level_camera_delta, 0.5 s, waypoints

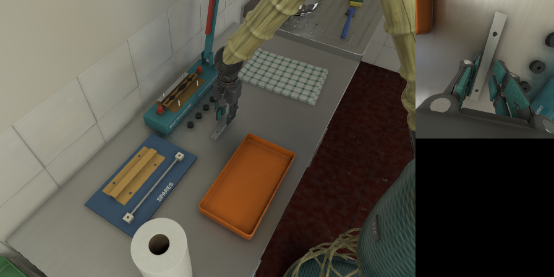R 58 792 735, 0 100 -1, -86 1 52, 28. Base. Camera 832, -1 78 62, 100 1 0

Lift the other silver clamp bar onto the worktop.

R487432501500500500500 B500500500
